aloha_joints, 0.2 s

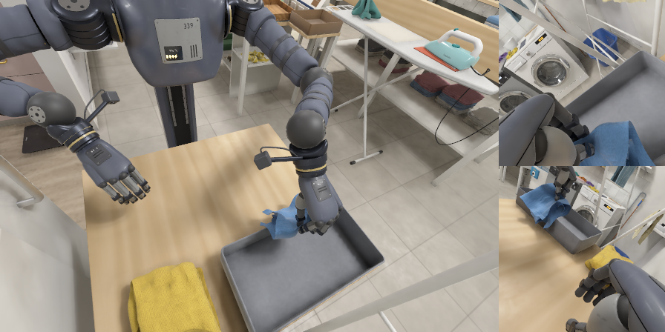R joints 67 82 -79 135 53 -38 47, 445 -214 901, 12 24 -96, 91 37 21, 31, tips 15 24 124, 21 69 125, 4 70 125, -13 70 122, -28 72 109. L joints 73 21 -64 76 39 -77 49, 702 94 923, 5 0 -100, -100 -1 -5, 0, tips 16 -36 125, 21 -50 126, 2 -49 126, -13 -48 122, -28 -49 109. Torso joints 626. Base. Camera 814 -160 1389, -52 36 -77, 44 89 12
[1.274, 0.359, -1.121, 1.324, 0.683, -1.351, 0.853, 0.00, 0.016, -0.036, 0.125, 0.021, -0.050, 0.126, 0.002, -0.049, 0.126, -0.013, -0.048, 0.122, -0.028, -0.049, 0.109, 1.167, 1.426, -1.386, 2.353, 0.931, -0.670, 0.825, 0.32, 0.015, 0.024, 0.124, 0.021, 0.069, 0.125, 0.004, 0.070, 0.125, -0.013, 0.070, 0.122, -0.028, 0.072, 0.109, 0.626, 0.000, 0.000, 0.000]

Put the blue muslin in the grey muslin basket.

[1.279, 0.313, -1.141, 1.185, 0.663, -1.240, 0.817, 0.00, 0.021, -0.079, 0.101, 0.018, -0.025, 0.113, 0.005, -0.037, 0.119, -0.013, -0.047, 0.121, -0.027, -0.049, 0.109, 1.165, 1.425, -1.387, 2.351, 0.929, -0.667, 0.825, 0.32, 0.015, 0.024, 0.124, 0.021, 0.069, 0.125, 0.004, 0.070, 0.125, -0.013, 0.069, 0.122, -0.027, 0.071, 0.109, 0.627, 0.000, 0.000, 0.000]
